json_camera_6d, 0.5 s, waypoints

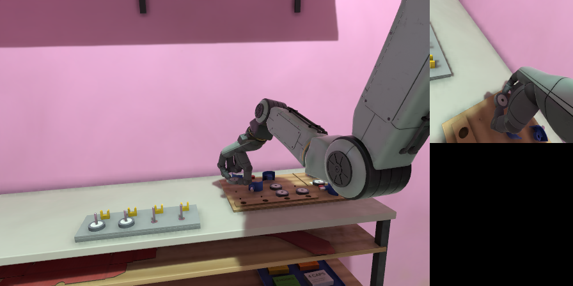R 63 124 910, 2 97 25, -63 -18 75, 21, tips 22 28 129, 23 84 130, 8 53 82, -13 49 74. Base. Camera 378, -4 -97 -23
{"arm": {"position": [0.063, 0.124, 0.910], "rotation": [-0.775, 0.171, -0.609, -0.632, -0.179, 0.754], "gripper": 0.021, "thumb": [0.022, 0.028, 0.129], "index": [0.023, 0.084, 0.130], "middle": [0.008, 0.053, 0.082], "ring": [-0.013, 0.049, 0.074]}, "base": [0.000, 0.000, 0.000]}

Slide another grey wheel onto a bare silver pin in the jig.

{"arm": {"position": [-0.032, 0.110, 0.828], "rotation": [-0.644, 0.200, -0.738, -0.765, -0.143, 0.628], "gripper": 0.018, "thumb": [0.022, 0.029, 0.128], "index": [0.023, 0.082, 0.130], "middle": [0.008, 0.053, 0.082], "ring": [-0.013, 0.049, 0.074]}, "base": [0.000, 0.000, 0.000]}
